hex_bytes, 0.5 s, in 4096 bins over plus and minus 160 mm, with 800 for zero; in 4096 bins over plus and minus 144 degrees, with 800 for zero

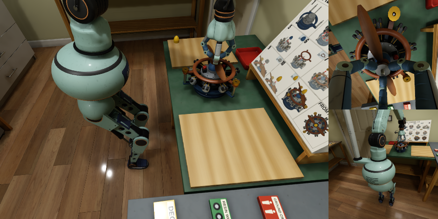R 178 404 613, 0 100 0, 73 0 -69, 27, tips 0 -22 132, 18 10 132, -18 10 132. Base. Camera 1342, -3 74 67, 100 4 0

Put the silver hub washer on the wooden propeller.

7FF7FF723800800800BA88007B37FC84F8328057A7830807800800800
